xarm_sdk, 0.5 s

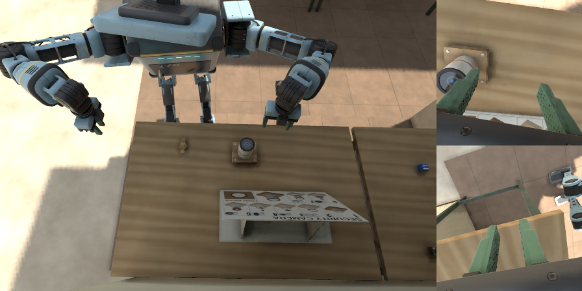R 405 -311 160, 0 1 -100, -98 18 0, 27. L 472 337 182, 0 1 -100, 24 97 1, 75. Base. Camera 901 51 1016, -40 7 -91, 12 99 2
right.set_servo_cartesian([404.6, -311.3, 160.2, 179.9, 0.4, -100.5])
right.set_gripper_position(205)
left.set_servo_cartesian([472.1, 336.9, 181.8, 179.6, -0.1, 166.1])
left.set_gripper_position(583)
base.move(0.0, 0.0, 0.0)

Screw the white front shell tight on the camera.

finish()
